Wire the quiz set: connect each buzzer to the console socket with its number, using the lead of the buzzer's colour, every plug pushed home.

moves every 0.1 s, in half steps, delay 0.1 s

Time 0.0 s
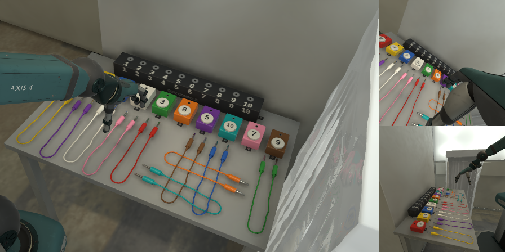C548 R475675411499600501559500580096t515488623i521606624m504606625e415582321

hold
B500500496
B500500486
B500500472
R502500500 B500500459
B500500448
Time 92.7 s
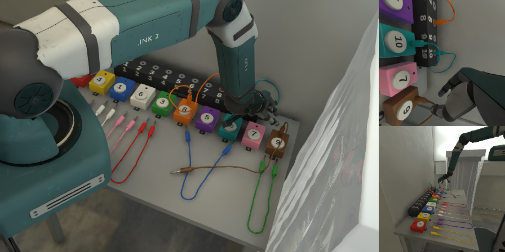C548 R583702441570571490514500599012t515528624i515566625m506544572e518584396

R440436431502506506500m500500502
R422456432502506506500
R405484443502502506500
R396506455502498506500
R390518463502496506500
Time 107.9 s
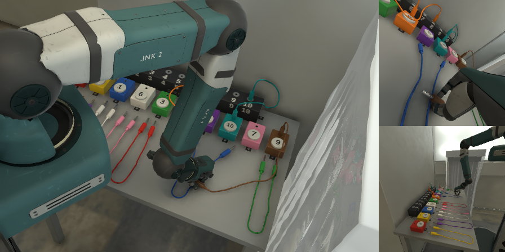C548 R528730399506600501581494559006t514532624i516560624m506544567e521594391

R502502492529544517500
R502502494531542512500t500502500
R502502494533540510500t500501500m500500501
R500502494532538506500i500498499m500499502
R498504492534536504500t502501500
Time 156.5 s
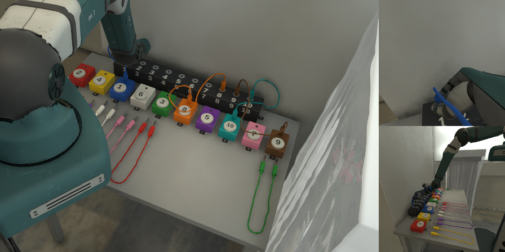C548 R468708518455570555580504560008t516531624i515563625m507545562e464596427

R500484500m500500504
Ri500500501m500499508
Rt499499500i500501500m500499505
Rm500497505
Rt500505500i501493500m499500506
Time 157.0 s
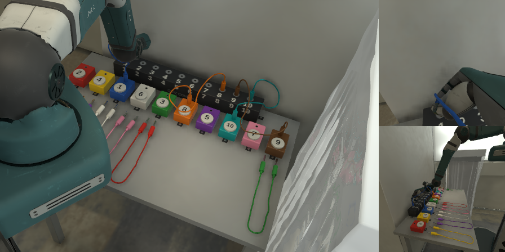C548 R469704518456571555579500562008t516531624i515563626m507544569e464593427

Rt500505500i501495500
Ri501494500
Rt500504500i501493500m500500501
Rt500504500
Rt500504500i500497499
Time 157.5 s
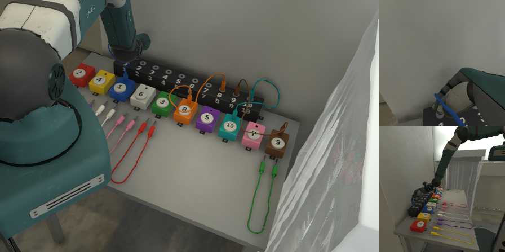C548 R469704518456571555579500562000t515535624i516557626m506544574e464593427

R500500500i500499499
R500500500t500505498i501490497m500500499
R500502500t500510496i502486495m500500497
R500510500t501514495i503482493
R500518500m500500497
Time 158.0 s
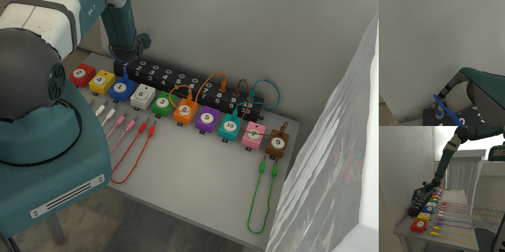C548 R469704519456571556579500562000t515536624i516552626m506544573e464593427

R500524498500500500500t501516495i503484494m500500497
R500530496m500500497
R498536496t500518495m500500497
R498536496
R500534494m500500497
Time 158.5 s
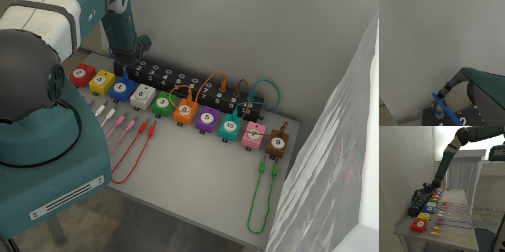C548 R469706519456570557579499561000t519535625i520551626m506544568e464596427

hold
R500532496m500500497
hold
Ri500483493m500501498
hold
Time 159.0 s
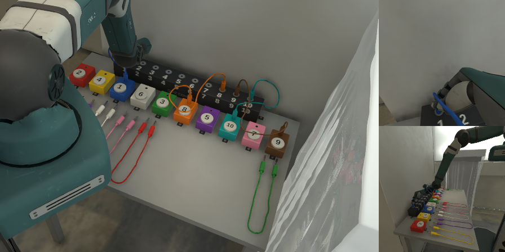C548 R469709519456570557579500561000t519536625i520552626m506544564e464598426

R500512496t498516495i501484494
R500508494t498507497i500495498m500500503
R500502496t497495499i497510500m500500506
Rt496487499i493518499m500501507
R502496494t497486499i497520499m500500506
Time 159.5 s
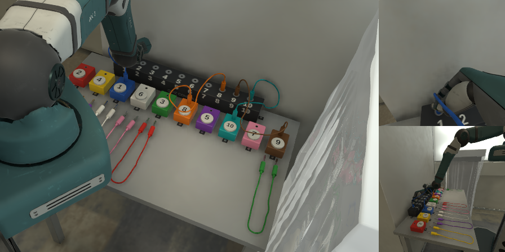C548 R469709519456570556579500561001t517534625i517555626m506544568e464598426

R513480483500502500500i497517498m500499504
R524462469500506500500t500496500i499506500m500499504
R534446452500508500500i499499500m500500502
R537436438500506496500i500497501m500500501
R538432422497498486500t500501500
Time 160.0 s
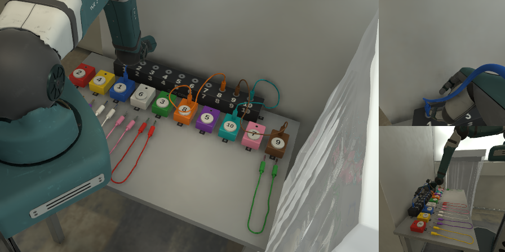C548 R475700510459571558581500558021t515522624i515572625m506544574e467587427

R536436412493490472500
R526450413490480458500
R514466419488472451500
R502484426487468449500
R494498430485464447500
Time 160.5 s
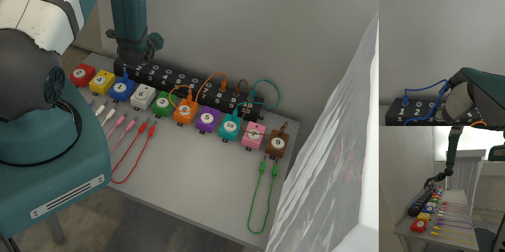C548 R483687487477585547567479571020t515523624i515571626m506544574e473565423

R489512434485462447500
R483520437485462447500
R479526441487462449500
R479530441487460449500
R479530441487460447500
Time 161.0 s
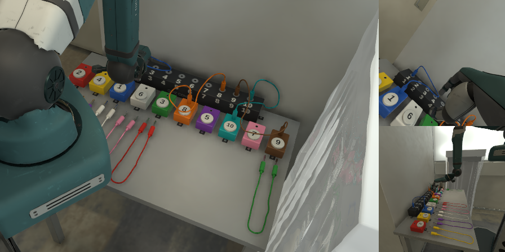C548 R481691469509594533524465591020t515523624i515571626m506544574e473563422

R479532439487460447500
R479534435487460447500
R479540435487460447500
R481552437487460447500
R481566443489462448500
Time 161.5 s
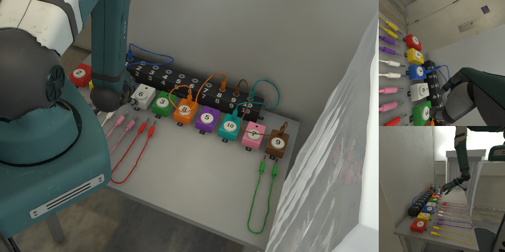C548 R477701452543584533473477593020t515523624i515571626m506544574e470573425

R486578459492468456500
R493580474494476468500
R495570486497486482500
R498548496
R500524500
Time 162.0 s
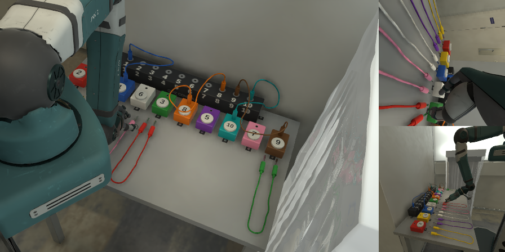C548 R475719444559570541448494585020t515523624i515571626m506544574e467596426

hold
hold
hold
hold
hold
hold
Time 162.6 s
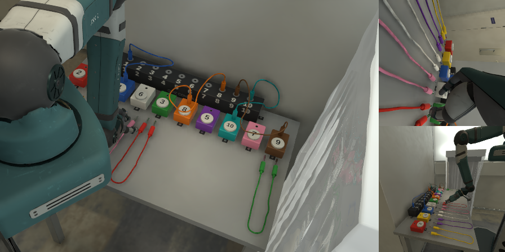C548 R475721444558570540448494585020t515523624i515571626m506544574e467598426

R502498500
R502498500500500500500
hold
hold
R514510509500504500500
R531520518500508500500
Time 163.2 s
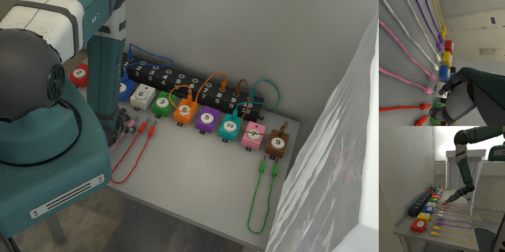C548 R476721445559570540448494585020t515523624i515571626m506544574e467598426

R535532520498508500500
R529538519498506500500
R517536511500504500500
R506530504
R502516500
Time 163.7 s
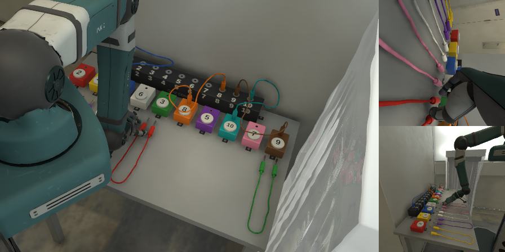C548 R483730449561571536453495588020t515523624i515571626m506544574e471604424

hold
Ri500499500
Rt503499501i501499500
Rt503503501i501493500
Rt502504501
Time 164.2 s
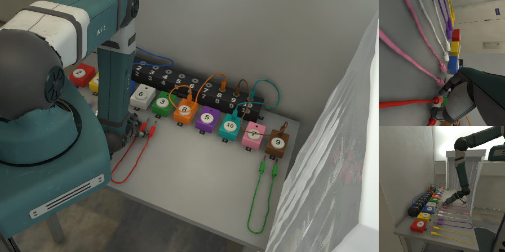C548 R483731449561571536453495588018t513524624i515570626m506544574e471606423

Rt502505500i500494500
Rt502506500i500494500
Rt502506500i500494500
Rt503506500i501493500
Rt503507499i501492499
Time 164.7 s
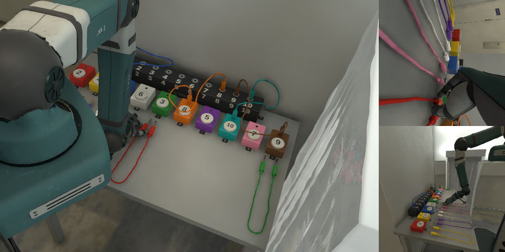C548 R483731449561571536453495588009t512529625i515562626m506544574e472606423

Rt503505499i501494498
Rt503510497i502489496m500500498
Rt503515495i503484494m500500497
Rt503517494i503483493
Rt503516495m500500497
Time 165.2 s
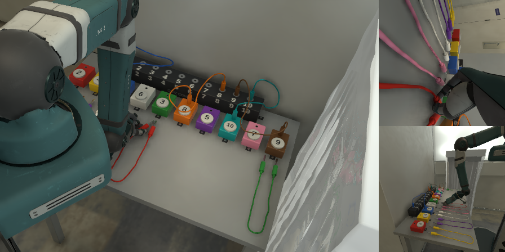C548 R483731449561570536453495588003t514533624i516559626m506544572e471606423

Rm500500497
Ri503483494m500500497
hold
R498502496m500500497
R489498479
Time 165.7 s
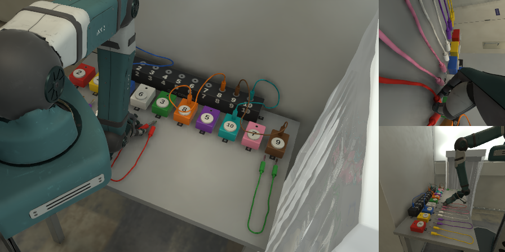C548 R483731449561570537453495588003t514533624i516558626m506544568e471606423

R482490459498498500500
R482462457t502515495m500500497
R482432465500500502500t501513496i502485494
R473408477503504514500t501512497i502486495m500500497
R457400490503506526500t501513496i503485494m500501498
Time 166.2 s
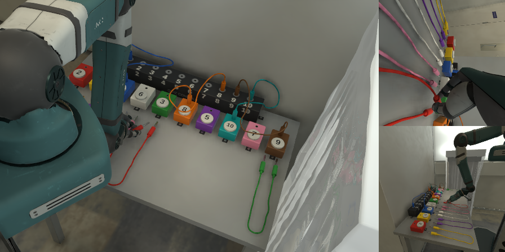C548 R478721440559572537453494588003t514533624i516558626m506544564e470601425

R426422498502506536500t501515495i503483493
R400452503500504544500
R390474511499506550500t501516495
R389484520497508552500i503484494
R393490525495512552500
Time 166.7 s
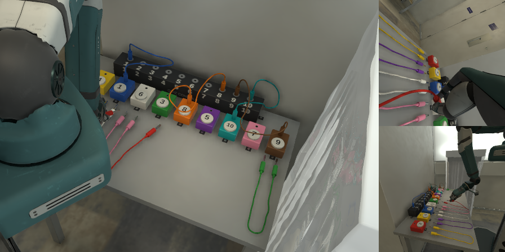C548 R454706441530589534464478591004t514533624i516558625m506545563e456582428

R399492527493514552500
R401492527491518553500
R405494529487520551500
R412494538484522549500
R420494550484526549500
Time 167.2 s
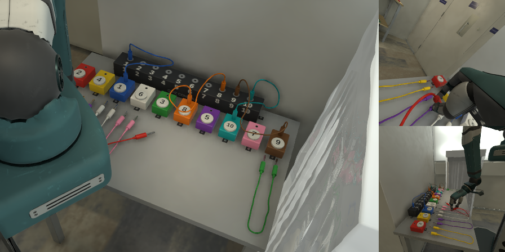C548 R427705448489597523491476597004t514533624i517558626m506545563e437575426

R445494571484534549500
R473494591484542547500
R503494600484550547500
R527494605484554547500
R540496610486556545500
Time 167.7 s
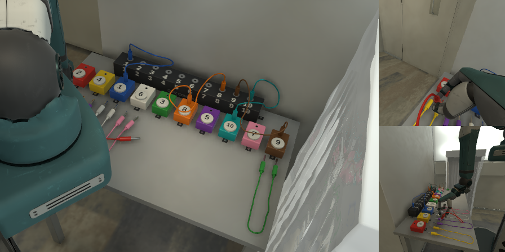C548 R417703470455587521535496594004t513533624i517558626m506545563e434573425

R544496614486554543500
R548498616490550539500
R550500612492544532500
R547508598495532520500
R542516580499520510500
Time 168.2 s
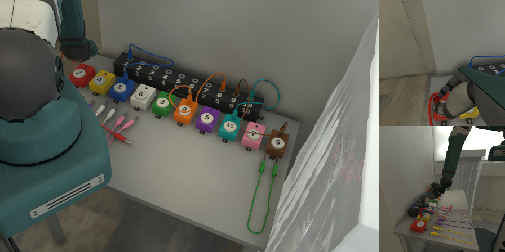C548 R426703501439571536569524568004t513533624i517558626m506545563e442578427

R531530551500510504500
R519538523
R510526505
Rt502513496i502486494
Rt502508498i501491497
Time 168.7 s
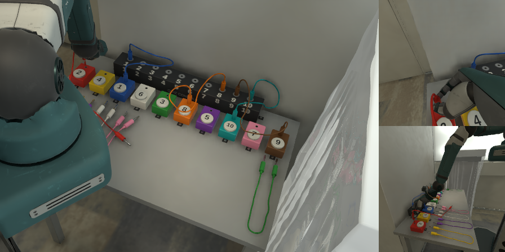C548 R431709511440569540572527564004t513533624i517558626m506545563e446590428

Rt502506498i501492497
hold
hold
R500502502500498498500
R500506504500496496500
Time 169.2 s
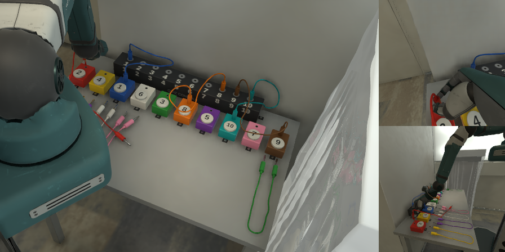C548 R431709511440569540572526564005t514532624i516558625m506545563e446590428

R500508502500496496500
R500510500
R500514500
R500512500
R500506500
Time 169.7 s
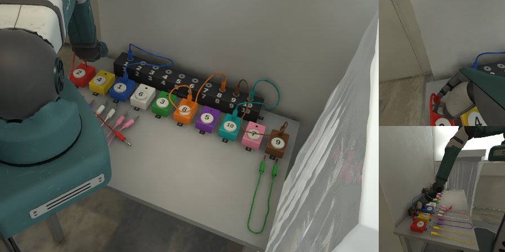C548 R431712511440570538571525565005t514532624i516558625m506545563e446593428

hold
hold
hold
R502502500t500510498i501490497m500500501
R504504500t500511497i501489496
R504508500
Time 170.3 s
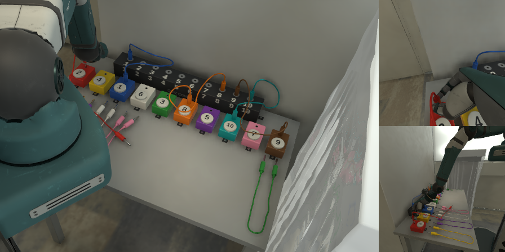C548 R431713511440571538572525565005t514532624i516558625m506545563e446594428

R502510500
R502512500
R502512498
R500510498t502514496i502488496m500500499
R500508498t502517495i502486495
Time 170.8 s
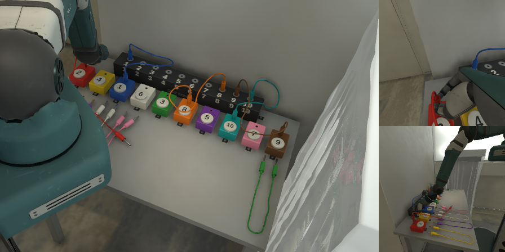C548 R432715511441570539572524565004t513532624i516556625m507545563e446596427

R500506498500500500500t503519494i503484494
Rt503522492i503482492
Rt504524491i504480491
Rt503519493i503484493
R500502498t501507498i501494498
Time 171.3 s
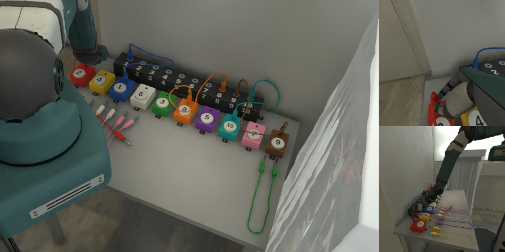C548 R431716511441570539572524566004t513532624i516556625m507545562e446597427

R500500498500500500500t500499500i500501500
R500494498506496496500t500497500i500503500
R498486498513490489500i500503500
R498482498517486487500
R496482496517486487500
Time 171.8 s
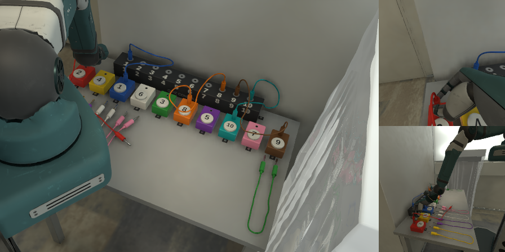C548 R431714511442571541569516570008t512529624i516559625m507545562e446596427

R496484496517488487500t501501500i499503500m500499504
R496484498517488487500t502501500
R496490500512492491500i499503500m500497505
R498496500m500499506
Rm500500505
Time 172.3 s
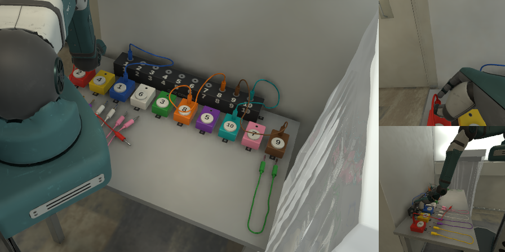C548 R431710511446571545563500578008t514530624i515562625m507543567e446595428

Rm500500504
hold
Rm500500502
hold
R498500500m499501502
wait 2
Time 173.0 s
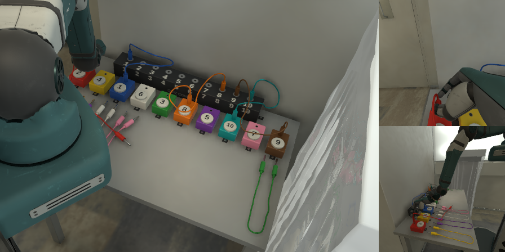C548 R430710511445571545563500578008t514530624i515563625m506543573e446595428

hold
Rt501504500i501497500
hold
Ri500497500
Rt500503500i500497500
Rt500503500i500497500
Ri500496500
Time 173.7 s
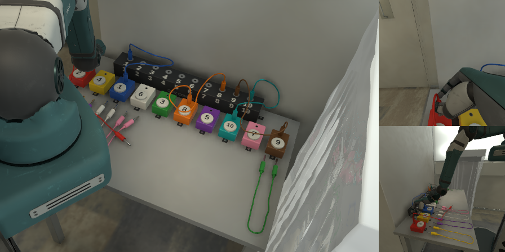C548 R430710511445571545563500578003t515534624i516560625m506543574e445595428

Rt500503500i500496500
Rt500499500i500496500
Rt500502499i500498499
Rt501505498i501496498m500500497
hold
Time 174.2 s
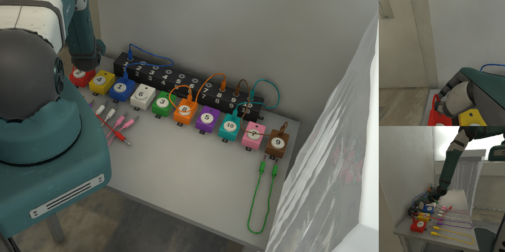C548 R430710511445571545563500578000t515535624i516556626m506543574e445595428

Rt500506499
R500504500i500496499m501500497
R502510498m501500497
R502518498m500500497
R500524498t500506498i501494498m500500497
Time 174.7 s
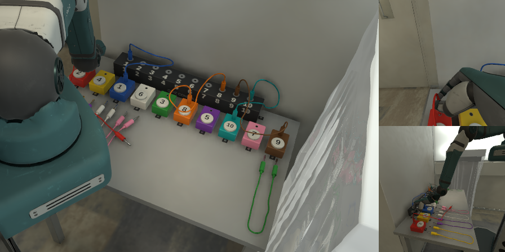C548 R431711511445571545563500578000t516537624i516556625m507544570e445596427

R500528496t499508497i501493497m500500497
R502530494t499509497i502492497m500500497
R502528496t498511496i501491497m500500497
R502520496t498512496i501490496m500500497
R502514496t498511496m500501498
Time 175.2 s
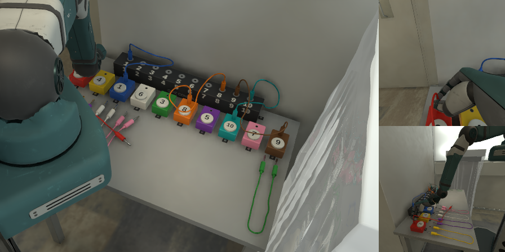C548 R431715511445570545563499577000t517537624i517555625m506544565e446600427

hold
Rt500511496i502489496m500501499
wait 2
R502508496t499509497i501491497m500500501
R502502496t498502499i500499499m500501503
R502500496t498494500i499507500m500497507
